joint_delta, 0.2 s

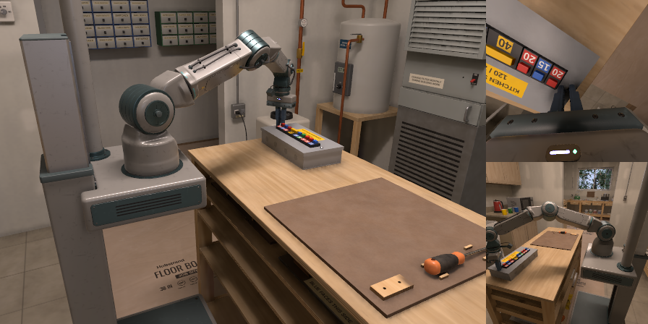R joints -13 67 38 54 -38 68 -169, 659 334 78, 1 1 -100, -57 82 0, 10. Torso joints 529. Base. Camera -120 -970 521, 39 84 -38, 91 -42 0

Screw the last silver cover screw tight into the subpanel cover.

R482492452495549490756490 B500500500
